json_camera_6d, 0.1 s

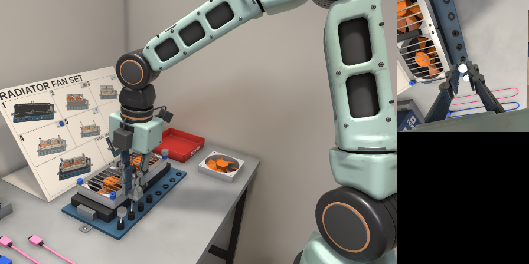R -150 129 654, -15 88 44, 89 32 -34, 19. Base. Camera 505, 9 -90 -42
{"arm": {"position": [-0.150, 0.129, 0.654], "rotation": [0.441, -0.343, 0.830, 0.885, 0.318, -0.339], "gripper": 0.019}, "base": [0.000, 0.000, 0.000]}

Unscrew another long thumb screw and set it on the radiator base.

{"arm": {"position": [-0.152, 0.132, 0.654], "rotation": [0.440, -0.343, 0.830, 0.886, 0.318, -0.338], "gripper": 0.012}, "base": [0.000, 0.000, 0.000]}
